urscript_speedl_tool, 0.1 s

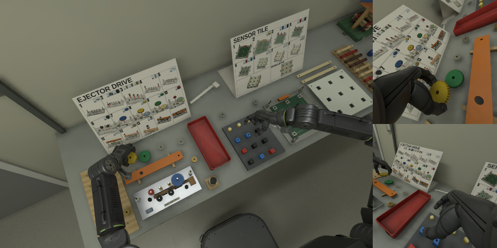R 257 778 331, -41 87 -29, -59 -1 81, 31, tips 13 10 105, 12 70 105, 5 37 62, -8 34 55, -18 33 50. L -239 879 240, 1 100 0, -24 0 -97, 46, tips 13 -10 105, 20 -69 105, 5 -69 105, -9 -34 48, -18 -34 44. Base. Camera 940, 0 91 41, 100 0 0

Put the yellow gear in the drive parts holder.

speedl(in_tool([0.000, 0.000, 0.000, 0.00, 0.00, 0.00]), a=5) # right
rq_move(154) # right
set_thumb([0.000, 0.000, 0.000]) # right
set_index([0.000, 0.000, 0.000]) # right
set_middle([0.000, 0.000, 0.000]) # right
set_ring([0.000, 0.000, 0.000]) # right
set_little([0.000, 0.000, 0.000]) # right
speedl(in_tool([-0.003, -0.004, 0.081, 0.00, 0.00, 0.00]), a=5) # left
rq_move(157) # left
set_thumb([0.000, 0.000, 0.000]) # left
set_index([0.000, 0.000, 0.000]) # left
set_middle([0.000, 0.000, 0.000]) # left
set_ring([0.000, 0.000, 0.000]) # left
set_little([0.000, 0.000, 0.000]) # left
set_base([0.000, 0.000, 0.00])
